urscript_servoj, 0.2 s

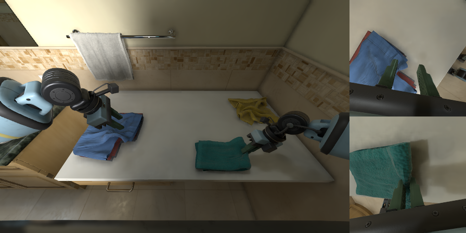R joints 112 70 -106 108 -80 60 -148, 444 -322 845, 0 34 -94, 1 -94 -34, 10. L joints 99 57 -66 119 81 -82 -13, 495 220 984, 28 -26 -92, -92 -34 -18, 39. Torso joints 421. Base. Head 0 46. Camera 187 0 1330, 70 0 -72, 0 -100 0
servoj([1.9550, 1.2212, -1.8548, 1.8879, -1.3901, 1.0534, -2.5856]) # right
rq_move(232) # right
servoj([1.7196, 0.9958, -1.1465, 2.0720, 1.4093, -1.4266, -0.2202]) # left
rq_move(164) # left
set_torso([0.421])
set_base([0.000, 0.000, 0.0000])
set_head([0.0011, 0.7977])

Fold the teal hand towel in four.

servoj([1.9537, 1.2305, -1.9045, 1.8350, -1.3406, 1.0039, -2.6812]) # right
rq_move(241) # right
servoj([1.7246, 0.9956, -1.1437, 2.0730, 1.4121, -1.4305, -0.2191]) # left
set_torso([0.420])
